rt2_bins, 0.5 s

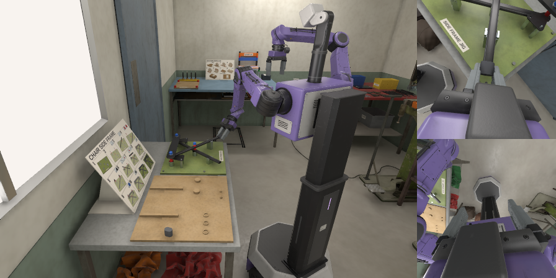R 357 -38 464, 0 0 -100, 0 -100 0, 94. L 484 241 62, -21 70 -68, 96 28 0, 29. Base. Camera -743 992 702, 80 -43 -41, -47 -88 1

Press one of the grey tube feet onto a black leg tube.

0 128 128 128 128 128 128 0 125 137 128 128 128 128 254 128 128 128
